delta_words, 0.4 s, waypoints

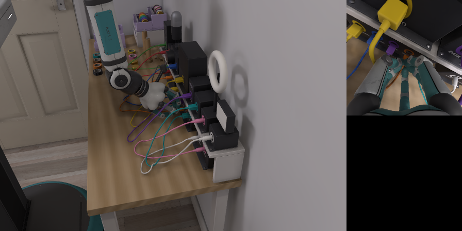R -8 620 874, 69 68 25, -4 39 -92, 9, tips 0 -12 145, 10 -3 144, 7 10 144, -6 11 145, -12 -6 145. Base. Camera 682, -1 60 80, 100 2 0

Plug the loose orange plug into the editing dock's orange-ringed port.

R left 3 up 4 near 1 close 9t500501499i497501498m497496497r501495498l505503497 B500500500
